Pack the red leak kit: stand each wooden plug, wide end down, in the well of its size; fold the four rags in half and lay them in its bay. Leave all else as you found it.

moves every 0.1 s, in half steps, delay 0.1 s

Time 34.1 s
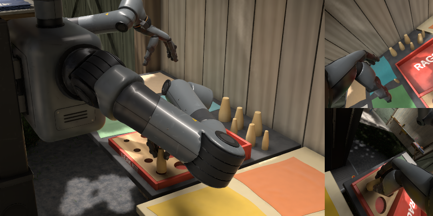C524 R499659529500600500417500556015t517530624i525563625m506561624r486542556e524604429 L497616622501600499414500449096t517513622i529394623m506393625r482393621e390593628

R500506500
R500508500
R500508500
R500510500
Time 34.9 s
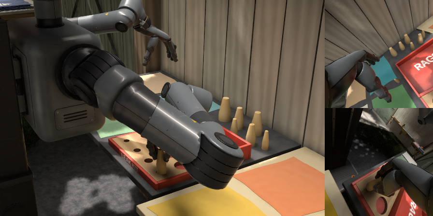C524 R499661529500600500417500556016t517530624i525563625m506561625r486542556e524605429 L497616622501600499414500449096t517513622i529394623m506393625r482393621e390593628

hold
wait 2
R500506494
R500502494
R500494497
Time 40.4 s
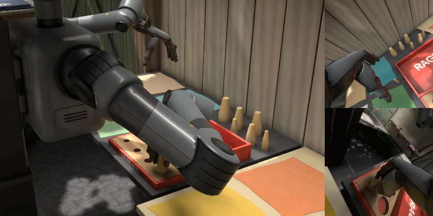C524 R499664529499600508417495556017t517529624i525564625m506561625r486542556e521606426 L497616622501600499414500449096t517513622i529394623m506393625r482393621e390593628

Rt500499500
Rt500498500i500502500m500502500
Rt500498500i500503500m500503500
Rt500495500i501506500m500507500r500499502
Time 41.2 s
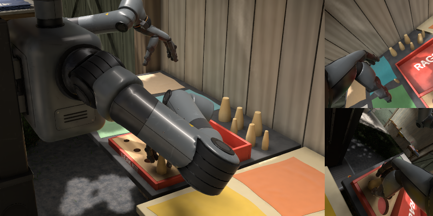C524 R499664529499600508417495556038t517520624i526574625m506573625r487541561e521606426 L497616622501600499414500449096t517513622i529394623m506393625r482393621e390593628

Rr500499504
hold
Rr500500501
Rr500500501
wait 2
R500494500
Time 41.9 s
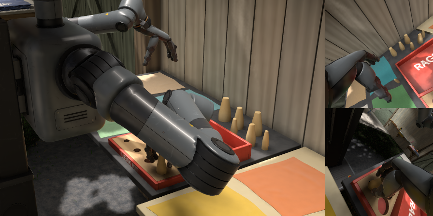C524 R499664529499600508417495556039t517519624i526575625m506574625r487540567e521606426 L497616622501600499414500449096t517513622i529394623m506393625r482393621e390593628

R500484500
R500470500497500500500
R501458501
R510448507496506501500
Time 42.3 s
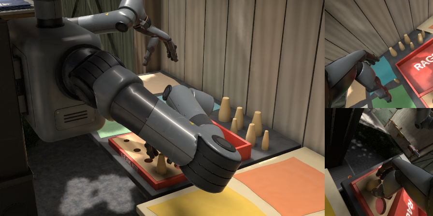C524 R499659529499600507417495556039t517519624i526575625m506574625r487540567e522605426 L497616622501600499414500449096t517513622i529394623m506393625r482393621e390593628

R522446518494512500500
R538458532494522500500
R552476544494530500500e520494530
R555488547496534501500
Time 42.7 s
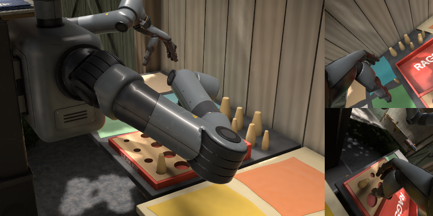C524 R505650534500600503425498566039t517519624i526575625m506574625r487540567e525602429 L497616622501600499414500449096t517513622i529394623m506393625r482393621e390593628

R551492546497536500500
R547494544497536500500
R542496543500536500500
R540498542500536500500
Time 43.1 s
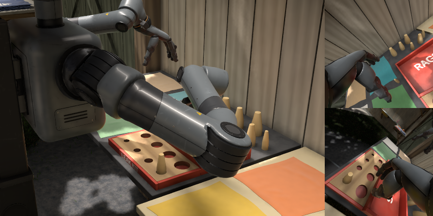C524 R516648544500600500445500583039t517519624i526575625m506574625r487540567e528603435 L497616622501600499414500449096t517513622i529394623m506393625r482393621e390593628

R538500541500536500500
R535500541501534499500
R534500539501534499500
R534500539501536499500
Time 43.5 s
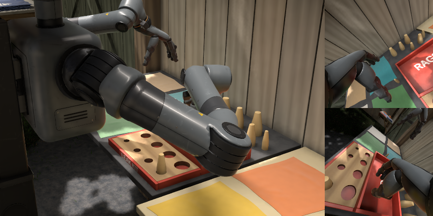C524 R524648553499600500468500595039t517519624i526575625m506574625r487540567e530605441 L497616622501600499414500449096t517513622i529394623m506393625r482393621e390593628

R534500539501536499500
R534500539500536500500
R534502539500534500500
R535502541501534499500
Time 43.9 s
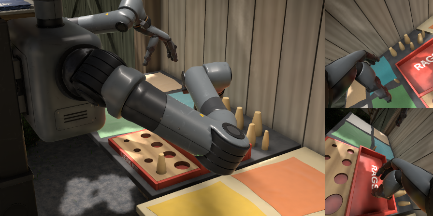C524 R532648562499600500495500600039t517519624i526575625m506574625r487540567e530609447 L497616622501600499414500449096t517513622i529394623m506393625r482393621e390593628

R534500542501536499500
R533500541501536499500
R534500539501534499500
R534500539500534500500
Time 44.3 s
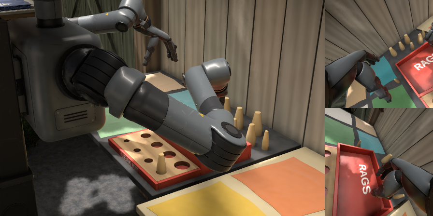C524 R539648571499600500521500598039t517519624i526575625m506574625r487540567e530612456 L497616622501600499414500449096t517513622i529394623m506393625r482393621e390593628

R534502539500536500500
R534500539500536497500
R534500539500536497500
R534500539501534499500
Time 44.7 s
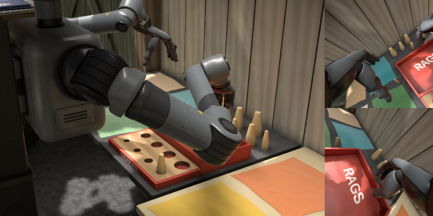C524 R546649578499600500543500590039t517519624i526575625m506574625r487540567e529614466 L497616622501600499414500449096t517513622i529394623m506393625r482393621e390593628

R534502539500534500500
R535504541500536500500
R535506541500534500500
R533510538501532499500
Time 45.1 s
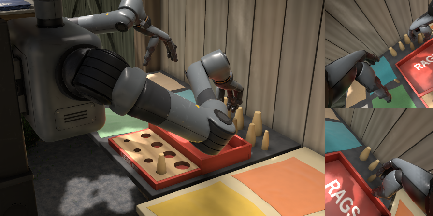C524 R553649587499600500565501576039t517519624i526575625m506574625r487540567e528614478 L497616622501600499414500449096t517513622i529394623m506393625r482393621e390593628

R533516535500528497500
R530524529499522499500
R526526525500518500500
R518522516501512499500
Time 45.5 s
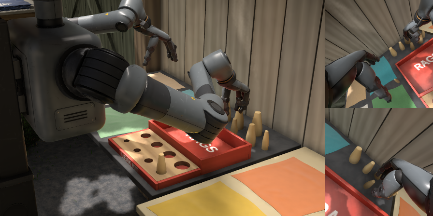C524 R561653595499600499580501559039t517519624i526575625m506574625r487540567e525613490 L497616622501600499414500449096t517513622i529394623m506393625r482393621e390593628

R510514510501506499500
hold
R501502499
hold
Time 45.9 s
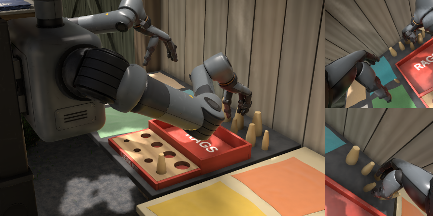C524 R563655597500600500583500556039t517519624i526575625m506574625r487540567e523613494 L497616622501600499414500449096t517513622i529394623m506393625r482393621e390593628

R500500500
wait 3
R500504500
R500508500e503496500
R500514500
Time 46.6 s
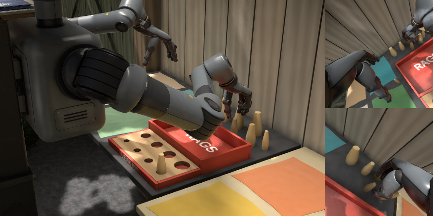C524 R563656597500600500583500556039t517519624i526575625m506574625r487540567e523613494 L497616622501600499414500449096t517513622i529394623m506393625r482393621e390593628

R500520500
R499530499
R500532500
R500530500
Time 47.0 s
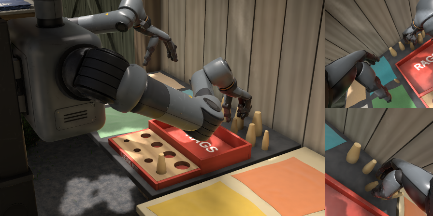C524 R563660597500600500583500556039t517519624i526575625m506574625r487540567e523614494 L497616622501600499414500449096t517513622i529394623m506393625r482393621e390593628

R500524500
R500516500
R500510500
hold
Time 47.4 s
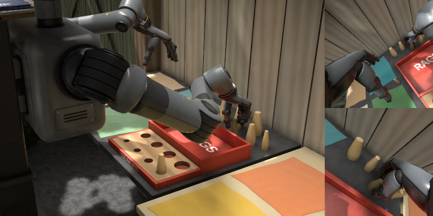C524 R563666597500600500583500556039t517519624i526575625m506574625r487540567e521615494 L497616622501600499414500449096t517513622i529394623m506393625r482393621e390593628

hold
hold
Rt500506500i499495500m500494500
hold
Rt500506500i499494500m500494500
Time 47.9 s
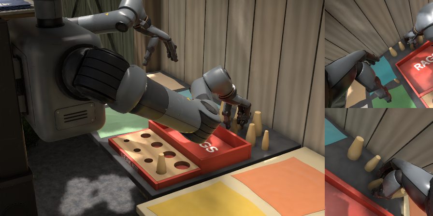C524 R563666597500600500583500556037t517520624i526573625m506573625r487540567e521616494 L497616622501600499414500449096t517513622i529394623m506393625r482393621e390593628

Rt500505500i499494500m500494500
Rt500505500i499494500m500494500
Rt500505500i499494500m500494500
Rt500505500i499494500m500494500
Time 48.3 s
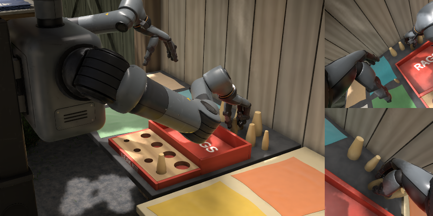C524 R563666597500600500583500556021t517528624i525566625m506565625r487540567e521616494 L497616622501600499414500449096t517513622i529394623m506393625r482393621e390593628

Rt500505500i499494500m500494500
Rt500501499i500499499m500496499
Rt500506498i500497499m500498498
Rt501510497i500496499m500497498r500500498
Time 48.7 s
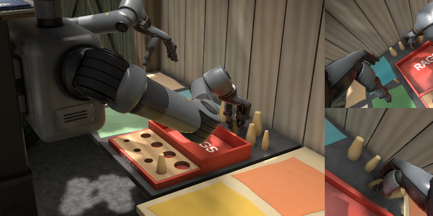C524 R563666597500600500583500556015t517530624i525561625m506560626r487540567e521615494 L497616622501600499414500449096t517513622i529394623m506393625r482393621e390593628

Rt501513496i500494498m500496497r500500497
Rt501512497m500495498r500500497
Rm500494498r500500497
Rr500500497
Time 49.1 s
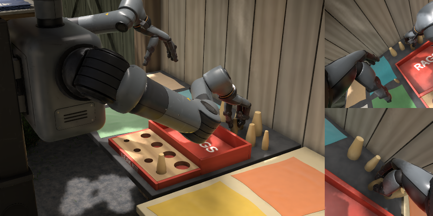C524 R563666597500600500583500556013t517532623i525561625m506560625r487540564e521615494 L497616622501600499414500449096t517513622i529394623m506393625r482393621e390593628

Rr500500497
hold
R499496499r500500497
R499490499
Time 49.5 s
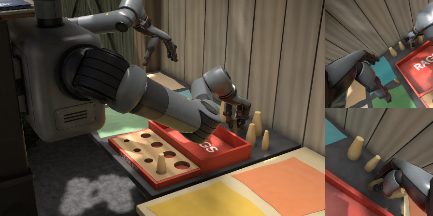C524 R563666597500600500583500556013t517531624i525561625m506560625r487540561e521615494 L497616622501600499414500449096t517513622i529394623m506393625r482393621e390593628

R500478500
R500464500r500501498
R501448499
R499434499
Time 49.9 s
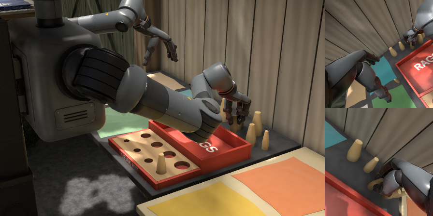C524 R563662597500600500583500556013t517531624i525561625m506560625r487540558e522615494 L497616622501600499414500449096t517513622i529394623m506393625r482393621e390593628

R488434492500492500500m500494497r500502499e520482484
R471448478500478500500e523492463
R459468467500470500500e517504448
R453488464499466501500e512510445
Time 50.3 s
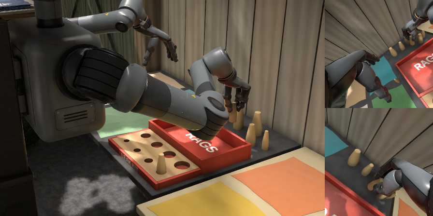C524 R560649595500600501579499562013t517531624i525561625m506560625r486543556e526612489 L497616622501600499414500449096t517513622i529394623m506393625r482393621e390593628

R450498464499464501500e510512447
R449502466499466501500e508510446
R452502466500466500500
R452500466500464500500
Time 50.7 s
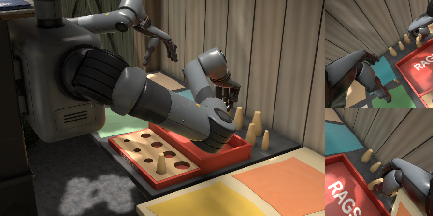C524 R550647587500600500561500579013t517531624i525561625m506560625r486543556e528614478 L497616622501600499414500449096t517513622i529394623m506393625r482393621e390593628

R450500464499464501500
R450500464499466501500
R452502466499466501500
R452502466499466501500
